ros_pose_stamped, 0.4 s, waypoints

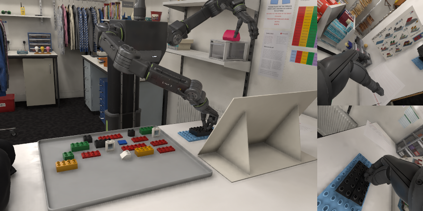R 565 38 39, 0 0 -100, 18 98 0, 0, tips 13 34 104, 20 40 105, 5 39 102, -8 35 51, -18 34 46. L 496 300 424, 0 0 -100, -100 0 0, 81, tips 13 10 103, 18 -89 104, 3 -89 105, -11 -90 102, -24 -88 86. Base. Camera 1326 -809 471, -76 58 -29, 59 81 5
right_pose: {position: {x: 0.5648, y: 0.0383, z: 0.0393}, orientation: {x: -0.090, y: -0.996, z: -0.002, w: 0.000}}
right_gripper: {position: 0.0000}
right_thumb: {thumb_x: 0.0127, thumb_y: 0.0345, thumb_z: 0.1043}
right_index: {index_x: 0.0197, index_y: 0.0401, index_z: 0.1046}
right_middle: {middle_x: 0.0049, middle_y: 0.0390, middle_z: 0.1020}
right_ring: {ring_x: -0.0081, ring_y: 0.0349, ring_z: 0.0510}
right_little: {little_x: -0.0176, little_y: 0.0335, little_z: 0.0464}
left_pose: {position: {x: 0.4959, y: 0.2997, z: 0.4245}, orientation: {x: -0.708, y: 0.706, z: -0.001, w: 0.000}}
left_gripper: {position: 0.0806}
left_thumb: {thumb_x: 0.0126, thumb_y: 0.0103, thumb_z: 0.1033}
left_index: {index_x: 0.0178, index_y: -0.0890, index_z: 0.1043}
left_middle: {middle_x: 0.0033, middle_y: -0.0895, middle_z: 0.1053}
left_ring: {ring_x: -0.0106, ring_y: -0.0901, ring_z: 0.1021}
left_little: {little_x: -0.0237, little_y: -0.0879, little_z: 0.0858}
base: {forward: 0.0000, left: 0.0000, turn_left: 0.000}

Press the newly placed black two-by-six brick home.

right_pose: {position: {x: 0.5637, y: 0.0360, z: 0.0217}, orientation: {x: -0.090, y: -0.996, z: 0.001, w: 0.005}}
right_gripper: {position: 0.0001}
right_thumb: {thumb_x: 0.0147, thumb_y: 0.0504, thumb_z: 0.0982}
right_index: {index_x: 0.0168, index_y: 0.0310, index_z: 0.1015}
right_middle: {middle_x: 0.0041, middle_y: 0.0348, middle_z: 0.1017}
right_ring: {ring_x: -0.0082, ring_y: 0.0348, ring_z: 0.0503}
right_little: {little_x: -0.0176, little_y: 0.0335, little_z: 0.0454}
left_pose: {position: {x: 0.4982, y: 0.2996, z: 0.4241}, orientation: {x: -0.708, y: 0.706, z: 0.000, w: 0.000}}
